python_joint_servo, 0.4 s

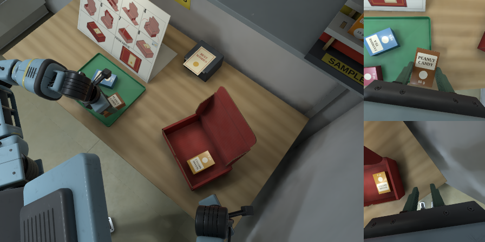R joints 144 18 -100 84 98 -80 59, 592 -52 132, 27 4 -96, 11 -99 -1, 30. L joints 117 98 -70 136 87 -90 54, 367 437 82, 29 9 -95, 28 -96 -1, 54. Torso joints 338. Base. Camera 450 -45 1003, 15 34 -93, 94 -34 3
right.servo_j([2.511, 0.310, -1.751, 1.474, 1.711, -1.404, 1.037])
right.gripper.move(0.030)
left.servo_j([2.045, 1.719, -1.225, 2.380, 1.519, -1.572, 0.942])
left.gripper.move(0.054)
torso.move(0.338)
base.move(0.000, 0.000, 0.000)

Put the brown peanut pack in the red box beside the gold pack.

right.servo_j([2.509, 0.310, -1.752, 1.475, 1.710, -1.402, 1.038])
left.servo_j([2.044, 1.379, -1.189, 2.186, 1.471, -1.668, 0.997])
left.gripper.move(0.044)
